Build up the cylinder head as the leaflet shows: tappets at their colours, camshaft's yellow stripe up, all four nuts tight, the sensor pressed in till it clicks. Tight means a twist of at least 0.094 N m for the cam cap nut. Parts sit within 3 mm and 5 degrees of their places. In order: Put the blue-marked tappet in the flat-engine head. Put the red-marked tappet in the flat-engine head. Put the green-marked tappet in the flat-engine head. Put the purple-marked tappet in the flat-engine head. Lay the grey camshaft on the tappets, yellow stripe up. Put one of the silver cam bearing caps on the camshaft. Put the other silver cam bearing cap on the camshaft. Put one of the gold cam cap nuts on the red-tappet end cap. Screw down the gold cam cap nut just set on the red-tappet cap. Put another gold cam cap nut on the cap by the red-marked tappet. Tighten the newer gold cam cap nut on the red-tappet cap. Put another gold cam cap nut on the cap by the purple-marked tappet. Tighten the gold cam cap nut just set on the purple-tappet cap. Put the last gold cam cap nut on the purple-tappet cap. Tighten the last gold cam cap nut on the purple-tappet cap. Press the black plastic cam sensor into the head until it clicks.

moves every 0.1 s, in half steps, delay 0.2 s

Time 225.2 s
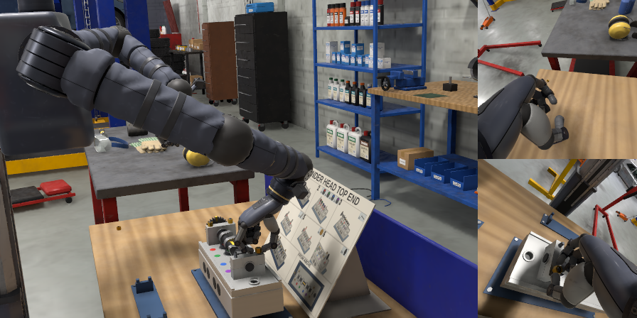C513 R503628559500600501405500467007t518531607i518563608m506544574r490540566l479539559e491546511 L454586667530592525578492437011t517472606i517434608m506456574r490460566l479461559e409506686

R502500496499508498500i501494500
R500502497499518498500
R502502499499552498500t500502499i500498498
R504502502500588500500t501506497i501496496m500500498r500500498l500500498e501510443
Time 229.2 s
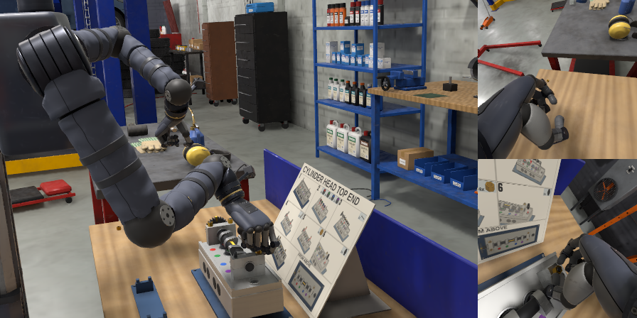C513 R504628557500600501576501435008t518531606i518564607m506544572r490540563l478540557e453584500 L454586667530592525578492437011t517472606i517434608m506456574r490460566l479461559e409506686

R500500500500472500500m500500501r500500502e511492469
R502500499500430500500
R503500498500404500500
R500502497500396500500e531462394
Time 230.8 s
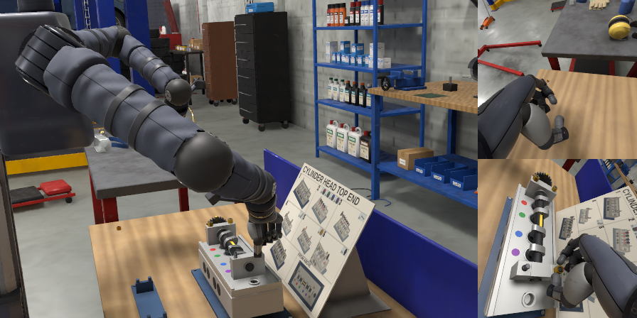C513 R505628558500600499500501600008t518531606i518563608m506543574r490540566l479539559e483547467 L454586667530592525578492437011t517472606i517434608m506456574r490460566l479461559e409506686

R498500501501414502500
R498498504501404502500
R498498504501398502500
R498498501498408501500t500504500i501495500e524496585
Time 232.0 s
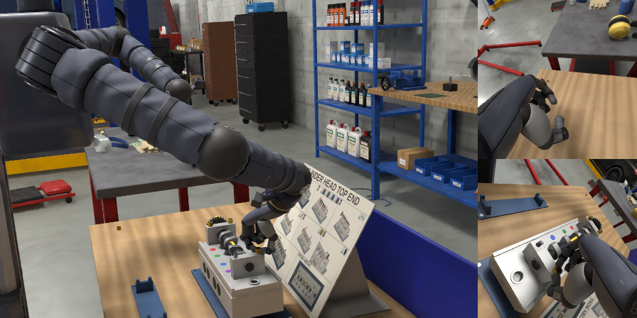C513 R505628559500600499444501583003t517532606i518557608m506543574r490540565l479539559e487549478 L454586667530592525578491437011t517472606i517434608m506456574r490460566l479461559e409506686

R500500497502582499500t501509496i502490495m500500497r500500497l501501497
R499500498502576499500t501508497i501491496m500500497r500500497l501500497e475506459
R497498500502572499500m500500497l500500498e456538463
R497498500502572499500m500500497r500501497l500500498e437564471
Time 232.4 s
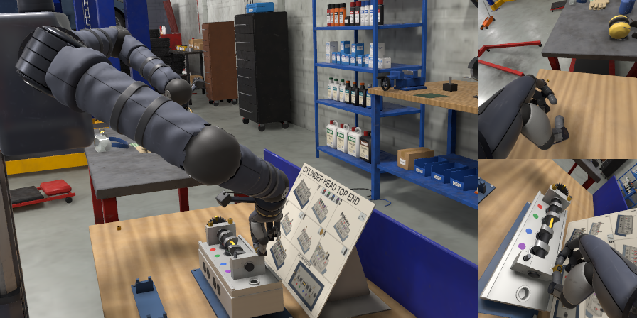C513 R505628559500600499507501600001t517534606i519557608m506543569r490540561l479539555e483548467 L454586667530592525578492437011t517472606i517434608m506456574r490460566l479461559e409506686

R499500498502576499500
R499500498500586500500t502508496i501491495m500500497r500501497l500501498
R499500498499596498500
R499500498500606497500
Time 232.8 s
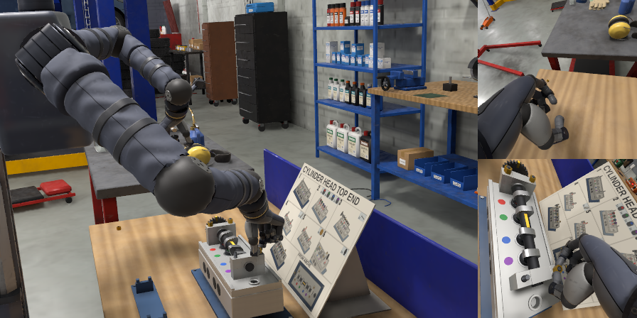C513 R505628558498600499554501584001t517534606i519557608m506543566r490541558l479540553e471561463 L454586667530592525578492437011t517472606i517434608m506456574r490460566l479461559e409506686

R499500498500612497500m500501498r500501499l500501499
R499500498499614498500
R499500498499614498500e454564603
R499498498497616500500m500501499r500501499l500501499
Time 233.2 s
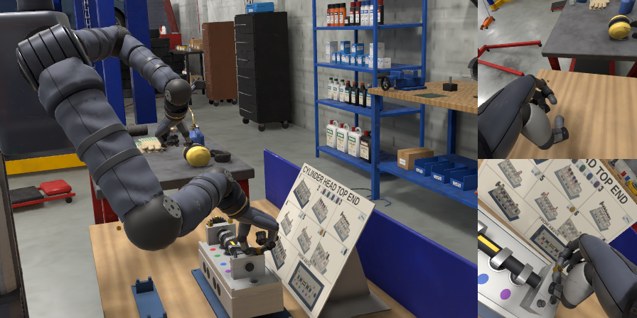C513 R505628558499600501598501521001t517534606i518557608m506544564r490542557l478541552e456578474 L454586667530592525578492437011t517472606i517434608m506456574r490460566l479461559e409506686

R497498500497608500500t501506497i501493496
R497498500497574500500t500502499i500498499l501500500
R499498498497536500500t500499500i500501500m500499501r500499501l500499501
R499500498t501497500i500502499
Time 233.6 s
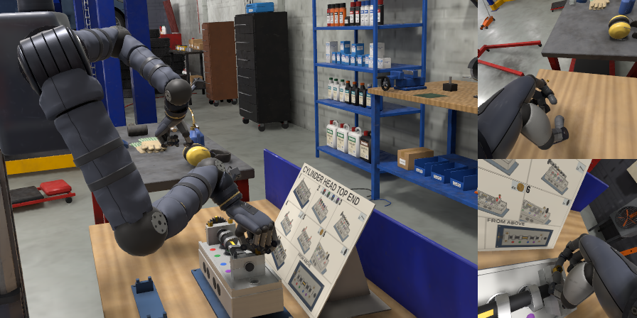C513 R504628558499600501588501452002t516534606i518557609m506545563r490542556l478542551e449586495 L454586667530592525578492437011t517472606i517434608m506456574r490460566l479461559e409506686

Rt501496501i500503500
Rt500496500i499504500
Rt500499500i499504500
R503498498499494498500i499504500e510496490
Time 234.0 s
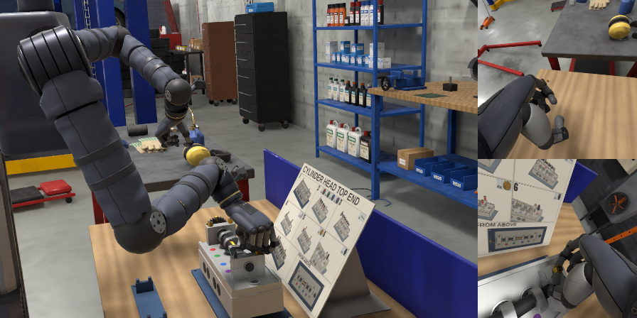C513 R504629558500600501585501447006t517530607i519558608m506544564r490541557l478541552e449586497 L454586667530592525578492437011t517472606i517434608m506456574r490460566l479461559e409506686

R505498496500458500500i499504500e519488450
R508498497500418500500i499504501
R508498497500398500500i499504501
R503500500498392501500m500500504r500500502l501499502e541450397
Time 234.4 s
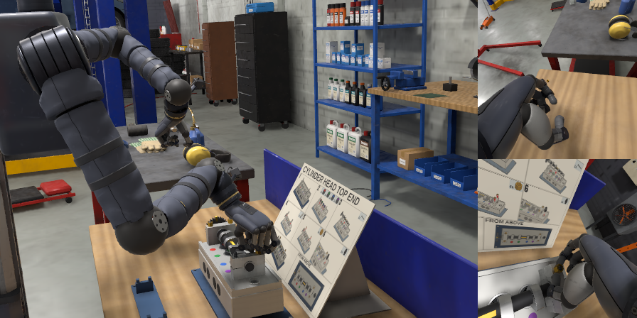C513 R504628558500600500597500475008t517530606i518562608m506544564r490541557l478541552e452584487 L453586667530592525578491437011t517472606i517434608m506456574r490460566l479461559e409506686

R501498502500392500500m500500506r500501504l501499504
R500498503501392502500i500500499m500500506
R500498503501392502500r500500503
R501500502501396502500m500500502l500500502e571418457
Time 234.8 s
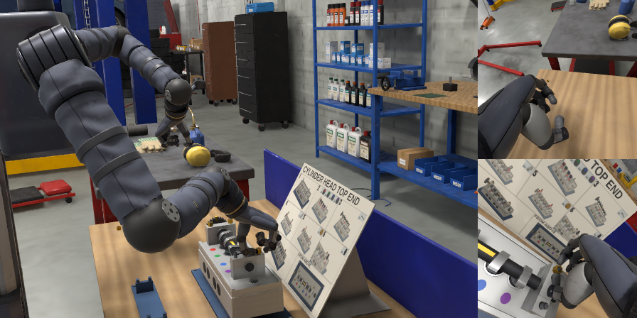C513 R505629558500600498581501559008t517530606i518564608m506544570r490542561l479540555e461572468 L454586667530592525578491437011t517472606i517434608m506456574r490460566l479461559e409506686

R501498502504406502500i500499500m500500502r500500502
R500498500504418502500r500500502
R500498500501424502500r500499501l500500501
R498498501501426502500i500497499r500499501
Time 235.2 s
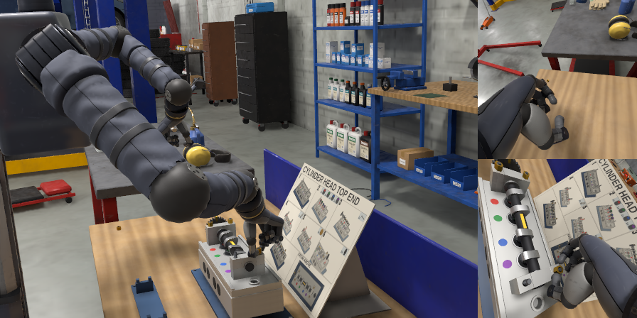C513 R505629558500600499528501596009t517530606i517565609m506544572r490542563l478540557e475556463 L454586667530592525578492437011t517472606i517434608m506456574r490460566l479461559e409506686

R498500501501428502500
R500500503501424502500
R500498503501418502500
R500498503501412502500i500500499
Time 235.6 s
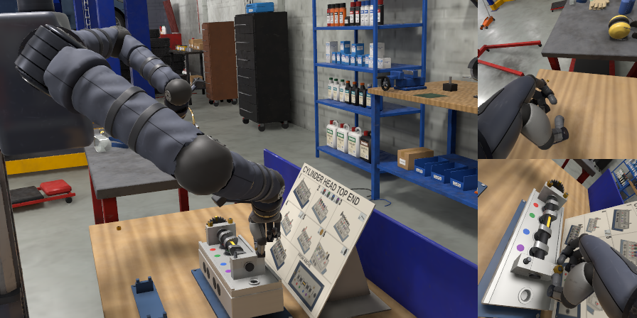C513 R505629559500600498481502598008t517531606i518563608m506544572r490541564l478540558e483550469 L454586667530592525578492437011t517472606i517434608m506456574r490460566l479461559e409506686

R497498502501402502500i500501500m500500501r500500501l501499501
R497498502500396500500e530494593
R498500501500394500500m500500501
R500500500500412500500t500501499i500498499m500500502r500500502l500500501
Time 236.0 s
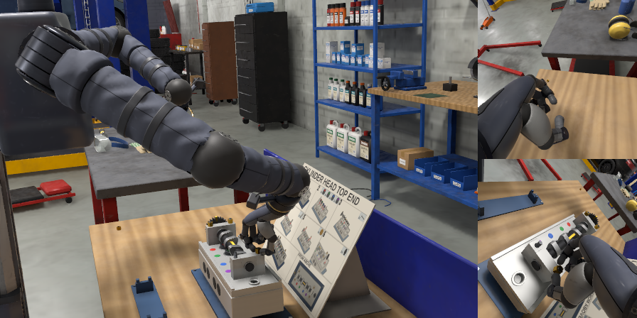C513 R504628559500600500422500562009t517530607i518564608m506544572r491541564l479539558e488551485 L454586667530592525578492437011t517472606i517434608m506456574r490460566l479461559e409506686

R498500497t501504499i501495498m500499500r499500500l500501500
R499500493497494500500t501508497i502491496m500500497r499500497l500501498
R501500492497510500500t501509496i502489495m500500497r500500497
R501500492500528500500m500500497r500500497l501500497
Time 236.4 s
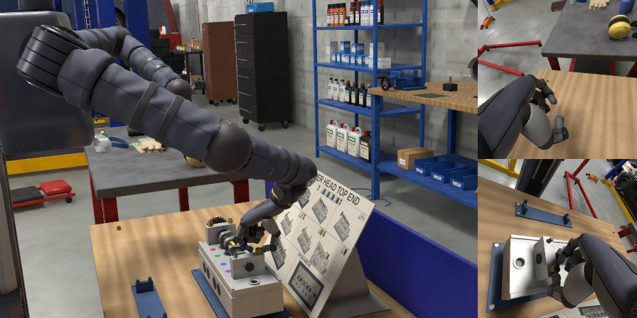C513 R504628560500600500404500529007t517532606i517565608m506543572r490541564l479540558e490550496 L454586668530592525578491437011t517472606i517434608m506456574r490460566l479461559e409506686

R499500496502562499500t501507497m500500497r500500497l501501498e491502436
R500502497499592498500t502507497m500500497l501501498
R500500497500604500500i501494498m500500497r500500497l500500498
R499500496502602499500t502508497m500500497l500500498e474498409
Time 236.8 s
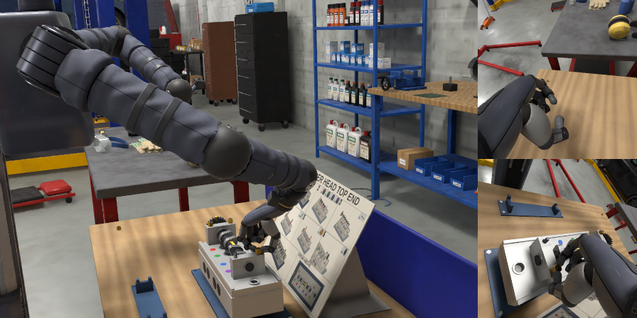C513 R505628559500600499430501571001t517535605i519559606m507544568r490541560l479541555e488551485 L454586667530592525578491437011t517472606i517434608m506456574r490460566l479461559e409506686

R498500497502594499500i501493498m500500497r500501497l500500498
R498502497502586499500e472502438
R496502498503580500500t501508497i501492497m500501498r500501498l500501498e463518450
R496500498503576500500
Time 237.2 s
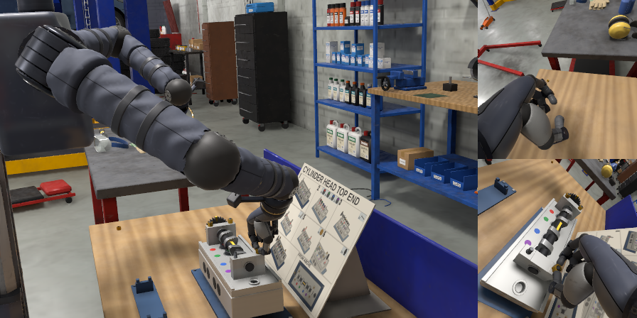C513 R505628559500600498481502598001t517535605i518559607m507544565r490541558l479541553e483550469 L454586667530592525578492437011t517472606i517434608m506456574r490460566l479461559e409506686

R494500499502574499500e461530472
R496502501502574499500t502509496m500501499r500501499
R496502501502576499500
R496502501502586499500
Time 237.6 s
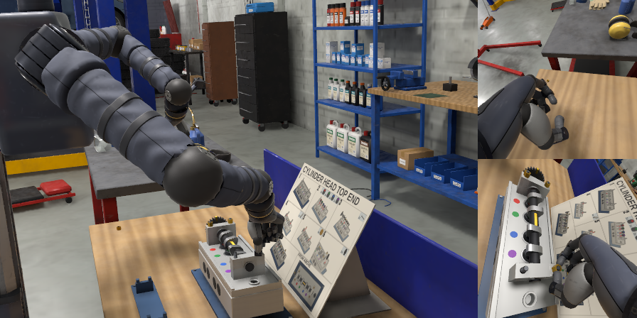C513 R505628558500600499534501594001t516535606i518559607m507545563r490542557l478541551e475556463 L454586667530592525578492437011t517472606i517434608m506456574r490460566l479461559e409506686

R496500501502598499500
R497500502502606499500
R497500502502606499500e444574567
R497500502502606499500
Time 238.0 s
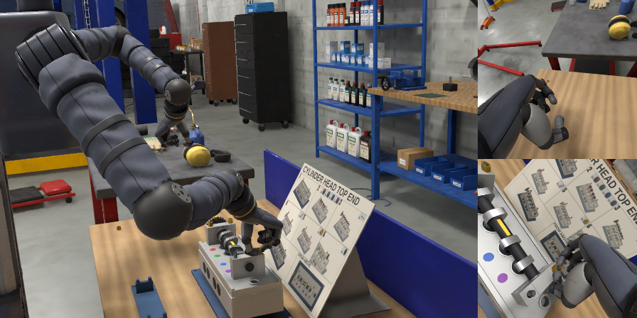C513 R505628557499600499586501551002t517535606i518559607m507545563r490542556l478542551e461572468 L454586667530592525578492437011t517472606i517434608m506456574r490460566l479461559e409506686

R498500504502606499500
R498500504500606497500e464544607
R500500503499602498500t501507497i501494497
R500500503500572500500t501503499i501497499
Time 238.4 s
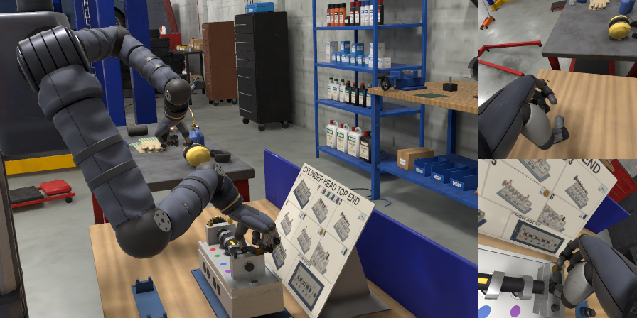C513 R504628557499600500597501477002t517535606i518559607m507545563r490542556l478542551e452583486 L453586667530592525578492437011t517472606i517434608m506456574r490460566l479461559e409506686

R502500503502536499500t500499500i500501500
R502500503502512499500t501498500i500502500
Rt500497500i499503500
hold
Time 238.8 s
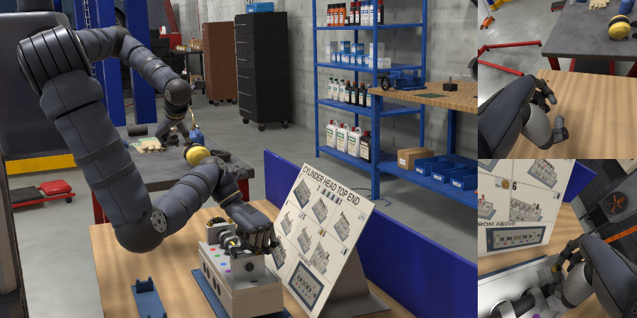C513 R504629557499600500584501446004t516534606i518560607m507545563r490542556l478542551e449586497 L454586667530592525578492437011t517472606i517434608m506456574r490460566l479461559e409506686

Rt500498500
Rm500500501
Rt501500500i500501500m500499505r500498503l500499504
R500500497m500500506r500498506l500499503
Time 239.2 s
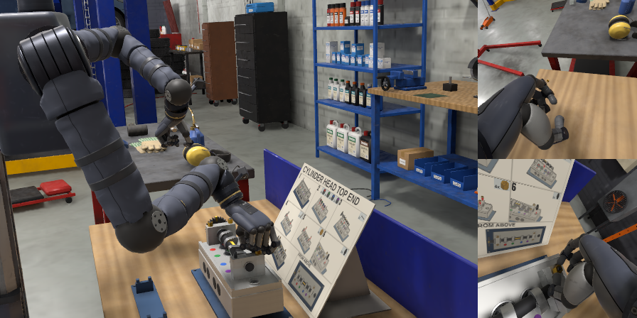C513 R504629558499600501584501446007t516531606i518562607m507545563r490542556l478542551e449586497 L454586667530592525578492437011t517472606i517434608m506456574r490460566l479461559e409506686

Rm500500506r500499505l501498506
R500500497m500500505r500500503
Rm500499504r500500502l500500503
Rt500499500m500499503r500500502l500500502
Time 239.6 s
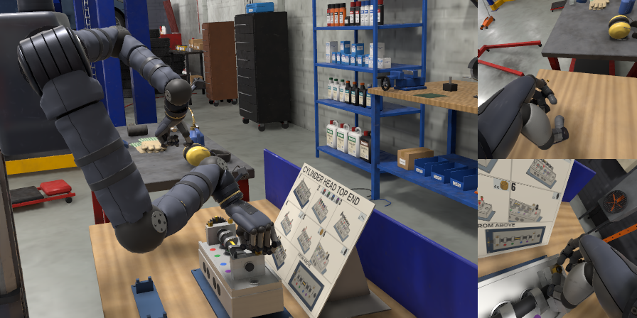C513 R504629557500600501584501446007t517531606i518563608m507545570r490541562l479539557e449586497 L454586667530592525578492437011t517472606i517434608m506456574r490460566l479461559e409506686

Rr500500502
R502500499500482500500r500500502
R503500500500442500500r500500502
R503500500500410500500m500500501l500500501e529472404
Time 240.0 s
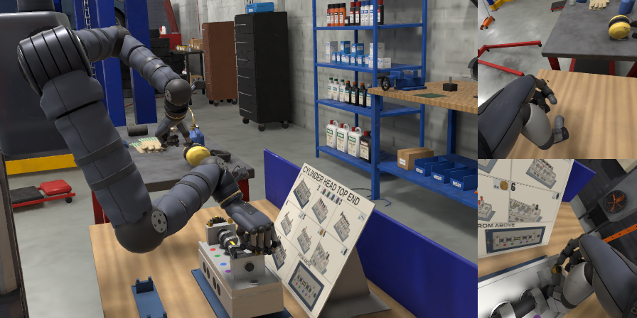C513 R504629557499600500589501455008t517530606i518563608m507544573r490540564l479539559e449586496 L454586667530592525578491437011t517472606i517434608m506456574r490460566l479461559e409506686

R502498499500396500500
R502498499500394500500
R501500502501394502500e547440407
R502500503501396502500
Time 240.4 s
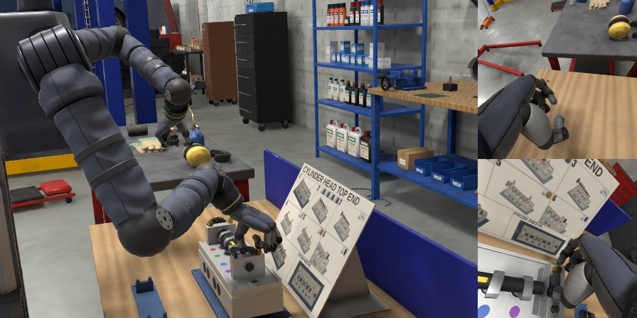C513 R505629557500600499598500519008t517530606i518563608m507544574r490540565l478539560e456578475 L454586667530592525578492437011t517472606i517434608m506456574r490460566l479461559e409506686

R502498503503396500500
R500498503504400502500r500500501
R500498503502410503500
R498500501501420502500
